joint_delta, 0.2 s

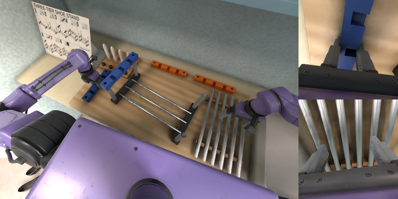R joints 136 68 28 126 71 79 -154, 399 -300 84, 0 0 -100, 0 100 0, 94. L joints 148 111 22 115 -77 -106 -135, 374 456 30, 0 0 -100, -9 -100 0, 36. Torso joints 739. Base. Head 20 64. Camera 109 21 634, 41 15 -90, 34 -94 0

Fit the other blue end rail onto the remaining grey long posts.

R501501499501499501499500 L477490563519553451565490 B500500500
